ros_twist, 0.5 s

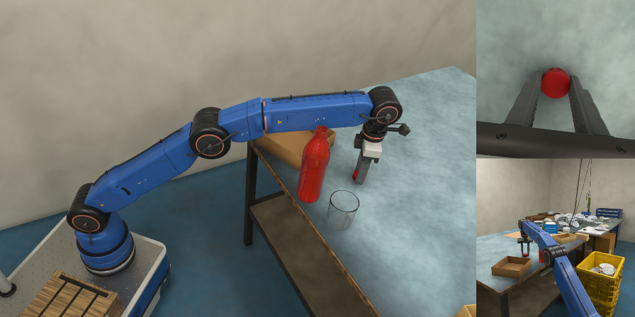R 587 -941 14, 0 0 -100, -99 -15 0, 38. Camera -344 -860 856, 69 25 -68, 36 -93 1

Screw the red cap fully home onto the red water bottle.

twist: {linear: {x: 0.000, y: 0.002, z: 0.005}, angular: {x: 0.00, y: 0.00, z: 0.00}}
gripper: {position: 0.001}
